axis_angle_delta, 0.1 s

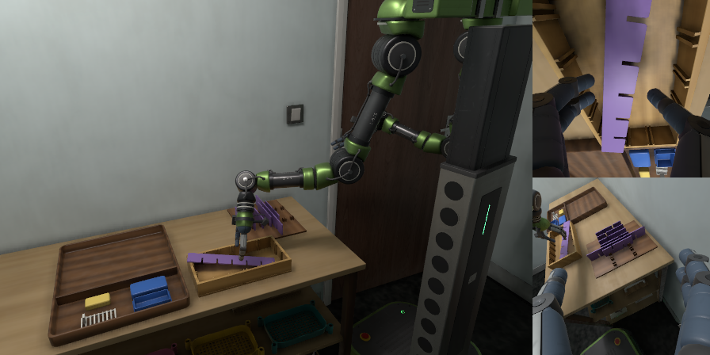R 433 84 1080, 38 79 -48, 83 -52 -19, 126, tips 0 -75 146, 12 74 147, -12 74 147. L 299 670 858, 10 12 -99, -88 47 -3, 62, tips 0 40 145, 12 -39 147, -12 -39 147. Base. Camera -676 1205 1592, 77 -51 -39, -56 -83 -2

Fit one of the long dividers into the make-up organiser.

right position: 0.0 0.0 0.0
left position: 0.2 0.1 -0.7; rotation: 0.21 -0.49 -0.85 1.2; gripper: 6.2; thumb: 0.0 0.0 0.0; index: 0.0 0.0 0.0; middle: 0.0 0.0 0.0
base: 0.0 0.0 0.0
